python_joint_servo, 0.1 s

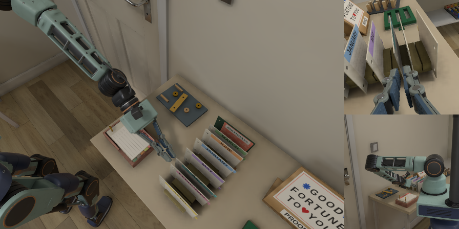R joints -4 87 -54 106 -17 10 -61, 250 -504 84, -37 -78 -51, -91 41 4, 8. Torso joints 422. Base. Camera 56 -579 676, 49 17 -86, 35 -94 2
arm.servo_j([-0.064, 1.524, -0.937, 1.859, -0.297, 0.176, -1.066])
arm.gripper.move(0.008)
torso.move(0.422)
base.move(0.000, 0.000, 0.000)

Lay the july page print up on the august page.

arm.servo_j([-0.068, 1.530, -0.939, 1.862, -0.296, 0.169, -1.062])
arm.gripper.move(0.009)
